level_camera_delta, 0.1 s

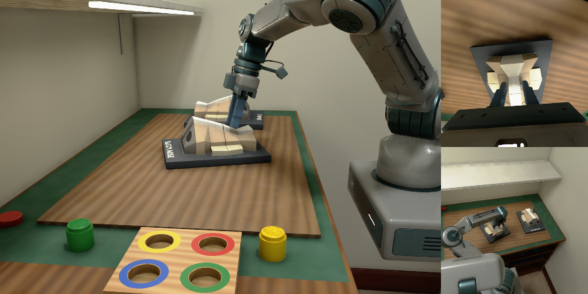R 31 241 987, -25 97 -4, 18 0 -98, 34. Base. Camera 334, 0 30 95, 100 0 0

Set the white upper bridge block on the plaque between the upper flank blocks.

R529476494501500495500 B500500500
